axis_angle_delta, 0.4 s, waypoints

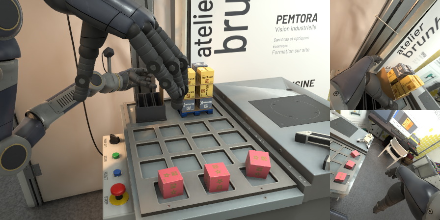R 398 -24 1040, 0 0 -100, 100 0 0, 96, tips 15 -12 123, 21 106 124, 4 106 125, -13 107 122, -28 104 102. L 374 563 847, 95 17 -26, 17 -99 0, 96, tips 15 26 115, 21 -120 116, 4 -121 117, -12 -121 113, -28 -117 93. Base. Camera 458 -308 1157, -5 89 -44, 100 4 -2

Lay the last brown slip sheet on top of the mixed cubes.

right position: 0.1 0.0 0.0; rotation: 0.77 -0.64 0.02 0.1
left position: 2.3 0.4 -1.4; rotation: -0.36 0.28 -0.89 0.1; thumb: 0.0 0.1 0.0; index: 0.0 0.2 0.1; middle: 0.0 0.1 0.0; ring: 0.0 0.1 0.1; little: 0.0 0.1 0.1
base: 0.0 0.0 0.0
